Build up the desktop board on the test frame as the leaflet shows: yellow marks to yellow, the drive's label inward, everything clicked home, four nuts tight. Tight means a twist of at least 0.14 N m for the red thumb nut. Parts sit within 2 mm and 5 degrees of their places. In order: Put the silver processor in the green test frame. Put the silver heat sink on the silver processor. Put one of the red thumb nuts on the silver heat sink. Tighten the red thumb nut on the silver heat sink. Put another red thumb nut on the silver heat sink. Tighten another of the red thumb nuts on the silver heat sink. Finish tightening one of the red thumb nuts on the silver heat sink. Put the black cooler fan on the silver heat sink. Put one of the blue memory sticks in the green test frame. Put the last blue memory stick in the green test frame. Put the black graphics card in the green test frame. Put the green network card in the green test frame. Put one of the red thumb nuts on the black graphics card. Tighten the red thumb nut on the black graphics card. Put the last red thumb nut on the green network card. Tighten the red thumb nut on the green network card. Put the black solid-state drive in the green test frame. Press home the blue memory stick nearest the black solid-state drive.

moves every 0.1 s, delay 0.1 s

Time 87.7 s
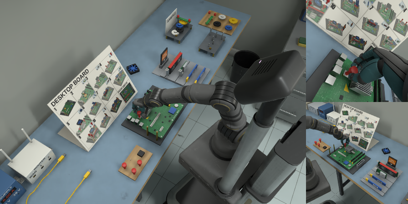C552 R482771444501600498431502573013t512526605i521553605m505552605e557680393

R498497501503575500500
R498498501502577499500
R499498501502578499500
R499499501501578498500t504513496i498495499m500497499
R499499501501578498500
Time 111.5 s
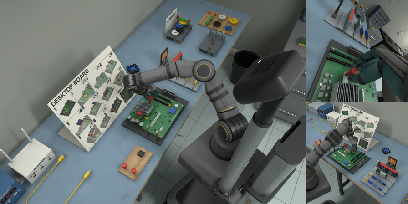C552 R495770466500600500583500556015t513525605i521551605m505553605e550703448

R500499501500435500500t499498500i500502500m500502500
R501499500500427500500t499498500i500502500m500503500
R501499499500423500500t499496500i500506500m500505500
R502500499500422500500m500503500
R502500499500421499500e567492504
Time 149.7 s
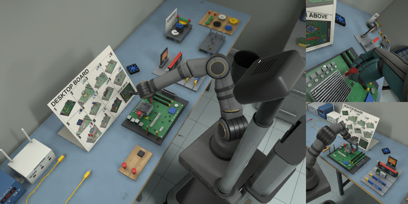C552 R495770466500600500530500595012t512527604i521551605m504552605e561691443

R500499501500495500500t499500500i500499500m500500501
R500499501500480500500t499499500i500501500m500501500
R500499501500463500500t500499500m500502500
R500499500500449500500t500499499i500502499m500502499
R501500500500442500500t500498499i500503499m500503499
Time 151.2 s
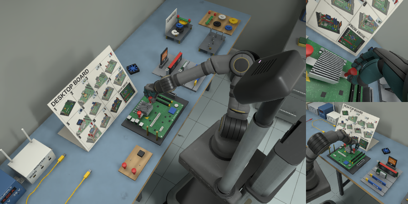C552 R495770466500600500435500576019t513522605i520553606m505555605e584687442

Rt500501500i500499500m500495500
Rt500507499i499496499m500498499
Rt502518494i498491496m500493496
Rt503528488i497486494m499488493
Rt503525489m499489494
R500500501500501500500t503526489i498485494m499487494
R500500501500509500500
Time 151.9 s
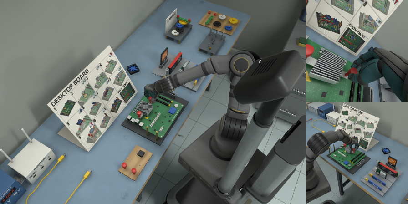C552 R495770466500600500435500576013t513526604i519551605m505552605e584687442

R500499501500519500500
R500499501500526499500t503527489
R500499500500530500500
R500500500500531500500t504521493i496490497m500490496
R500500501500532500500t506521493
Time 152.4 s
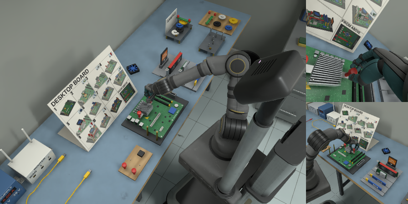C552 R495770466500600500454500589012t510526604i522549605m505552605e579685440

R501500501500532500500i497490496
R501500501500532500500t509524491i497488495m499487494
R501500500500532500500t510527488i497487494m499486493
R501500500500531499500t510529487i497486494m499485493
R501500500500531499500t511529487i497486494
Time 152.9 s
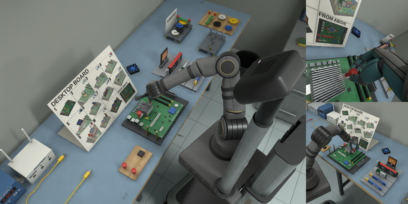C552 R495770466499600500495500600012t508526604i520548605m505552605e569687441

R501499500500530499500
R501500500500523500500m498484492
hold
Rt512529487
hold
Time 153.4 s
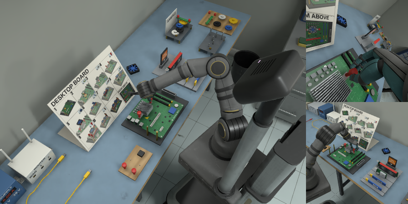C552 R495770466500600500529500596011t509526604i521548605m505553605e562691442

hold
hold
R501499500500499500500t507515495i498493497m500492496
R501499500500495500500t499500500i500499500m500499500
R501499500500480500500t500499500i500501500m500501500
R501500500500462500500t500499500i500501500m500501500
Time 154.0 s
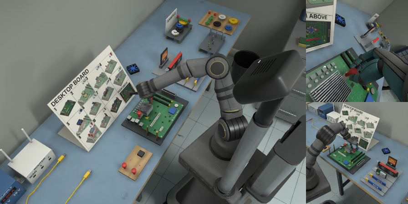C552 R495770466500600500530500595013t509525604i521549605m505553605e561691442

R501500500500448500500t501498500i499502500m500502500
R501500500500441500500t501498500i500503500m500503500
R501500500500438500500t502495500i499509500m500506500
R501500500500440500500t503496500m500503500
R501499500500455500500t503498500i499505500
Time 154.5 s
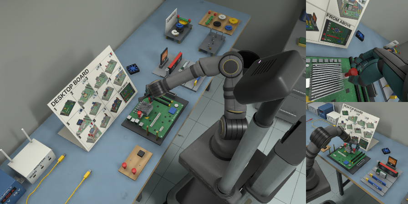C552 R495770466500600500470500595021t510522604i521553606m505557605e575686440

R500498500501473501500t502500500
Rt501501500
R499499500500495501500t500504500i500496500m500497500
Rt500505500i500494500m500495500
Rt500505500i500494500m500495500
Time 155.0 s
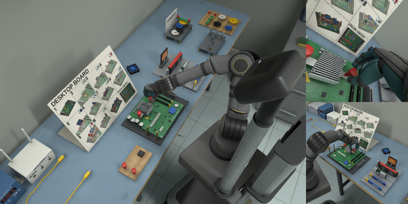C552 R495770466500600500436500577025t512520604i520558606m505558605e583686441

Rt500504500i500493500m500494500
Rt500499500i500493500m500494500
Ri500493500m500499500
Rt501508498i499496498m500497498
R501500500t502520494i498493496m500493496
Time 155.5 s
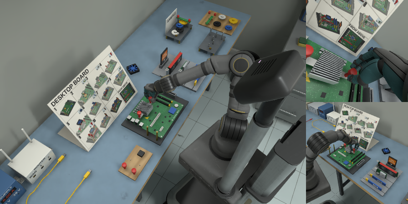C552 R495770466500600500435500576016t512522605i521550607m505552606e583686441

Rt503529488i497488494m500487493
Rt502523492i497490496m500490496
R500499501500502500500t502520493
R500499501500510500500
R500500501500519500500m499490495
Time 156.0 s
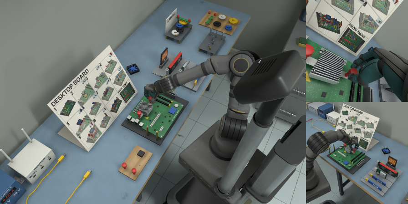C552 R495770466500600500436500577013t513525604i520550605m506552605e583686441

R501500501500526500500
R501500501500530500500t503522492i498489496m499489495
R501499501500531500500t505524490i498488495m499487494
R501499501500532500500t507526489i498487495m499485493
R502499501500532500500t508528488
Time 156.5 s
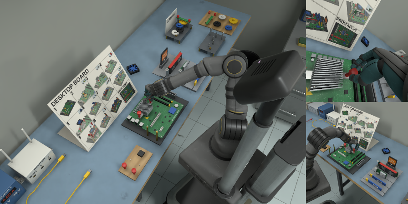C552 R495770466500600500465500594012t509526604i520548605m506553605e576685439

R502499501500532500500i497488495m498484492
R502499501500532499500t510528488i497489495
R502499501500532499500
R502499501500532499500t512527488m497483492
R502499500500531500500e479515510
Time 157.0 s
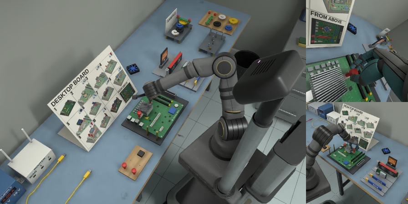C552 R495770466500600500506500600011t507526604i521547605m507553605e567687441

R502499500500523500500t513528488
hold
R502499501t514527488i496488495m503486493
hold
hold
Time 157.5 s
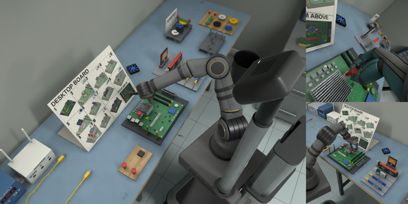C552 R495770466500600500530500595010t508528603i522548605m503552605e562691443

Rt514526488i495486494m501485492
Rt510520492i495489495m500488494
Rt503507498i498496498m500496498
R500499501500496500500t499500500i500501500m500501500
R501499501500480500500t500499500i500501500m500502500
R500499501500462500500t501499500i500502500m500502500
R501500500500448500500t501499500i500502500m500502500
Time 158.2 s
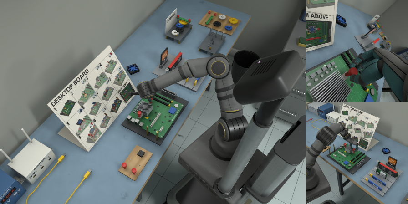C552 R495770466500600500525500597014t507525604i523550605m504554605e563691443

R501500500500442500500t502496500i500507500m500505500
R501500500500439500500t503496500i499508500m501504500
R501500500500441500500t504496500i498506500
R500499500500455500500t503499500i498503500
Ri498501500m501500500
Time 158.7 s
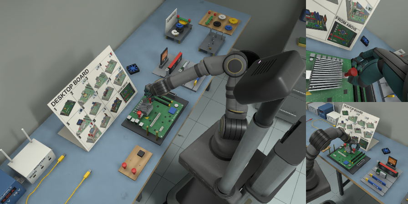C552 R495770466500600500455501589025t511520604i522557605m505558605e579687441

hold
Rt500503500i499497500m500497500
Rt500504500i500495500m500495500
Rm500495500
Rt500504500i500495500m500495500
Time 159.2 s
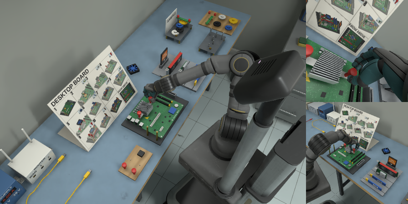C552 R495770466500600500435500576022t512522604i520556605m505556605e584688443

Rt500499500i500495500m500495500
Ri500495500m500494500
Rt501500500i500498500m500499499
R501500500t501512497i499496498m500495497
Rt502524492i498491496m499491494
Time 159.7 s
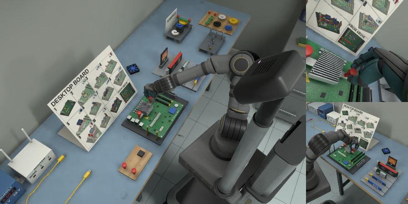C552 R495770466500600500436500576017t512521604i521550606m505551606e584688443

Rt503530488i497487494m499486493
R500499500500501500500e500501502
R500499501500509500500i497487495e494499499
R500500501500518500500t502520492i498490496m500489495
R501500501500526500500t502518494i498491497
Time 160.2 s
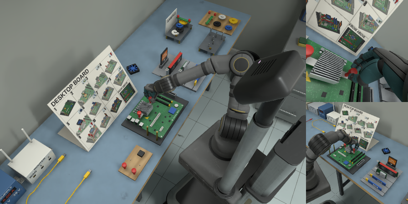C552 R495770466500600500437500577013t512526604i520550605m505552605e584688443

R501500501500530500500t503520492i498490496
R501500501500532500500t504523491i498489496m499487494
R501500501500532500500t506526489i498488495m499485493
R501499501500532500500t508527489i498488495
R502499501500532500500m500484493
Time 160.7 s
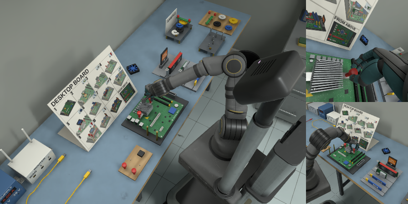C552 R495770466500600500469500595012t508526603i520549605m504552605e575686441

R502499501500532500500t511526489
R502499501500532500500
R502500500500532500500
R502500500500531499500t513526489m499483492
R503499500500523499500
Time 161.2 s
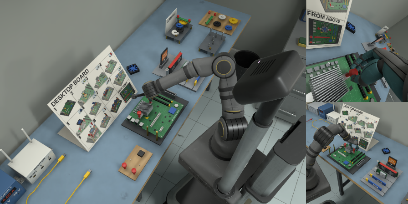C552 R495770466499600500510500599011t506526603i520547604m505553606e566689442

R503500500500514499500t515526488m499482491
hold
hold
Rt515527488m495482491
hold
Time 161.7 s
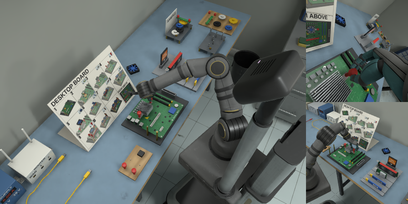C552 R495770466500600500530500595012t507526603i521548604m510553606e562691443

Rt512521492i497492497m497485493
R501499500t504507499i499497499m503495498
R501499500500496500500t499499500i500499500m505502501
R500500500500480500500t499498500i500500499m503502500
R499500500499462500500t500498500i500501500m502503500
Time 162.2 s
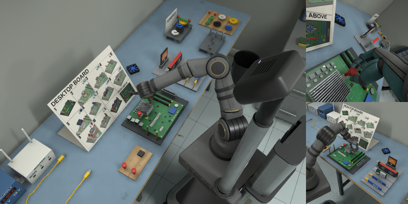C552 R495770466500600500529500596014t507525604i521550605m507552606e562691443

R500500500499448500500t501498499i499502499m501503499
R501499500500442500500t501495500i500505500m501506499
R501500500500439500500t503496500i499506500m499505499
R501499500500441500500t504498501m498502500
R501499500500456501500t504500501i499503501m497500500
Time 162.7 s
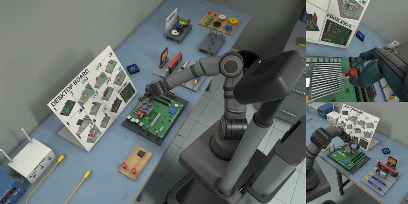C552 R495770466500600500469501595024t508520603i521555605m509559605e575686441

hold
Rm499499500
R499499500500496501500t501503500i500497500m499497500
Rt501505500i500494500m499495500
R500500501
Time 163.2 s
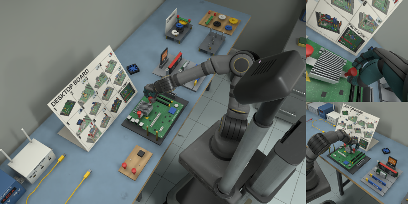C552 R495770466500600500436500577025t512521604i520557605m506558605e584687442

Rt501504500i500494500m500495500
Rt500499500i500494500m500495500
Ri500499500m500495500
Rt500506499i499496499m500498499
Rt502519495i498492497m500494497
Rt503529489i497487495m499490494
